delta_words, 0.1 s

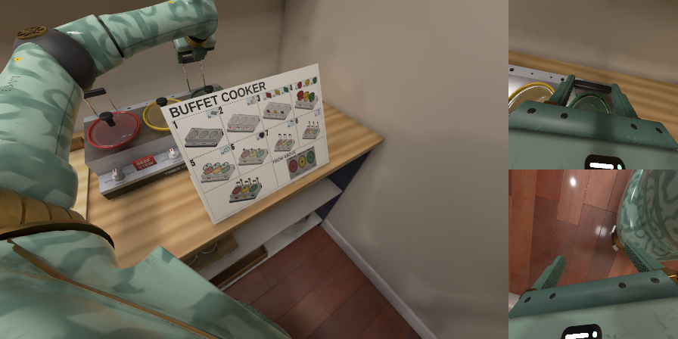R 276 901 -246, -13 97 -22, -87 0 49, 110. L -209 221 671, -41 64 65, 85 2 52, 65. Base. Head 30 50. Camera 1309, 0 77 64, 100 0 0

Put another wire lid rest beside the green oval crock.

L left 5 down 2 away 7 tipaway 0 close 6 B500500500
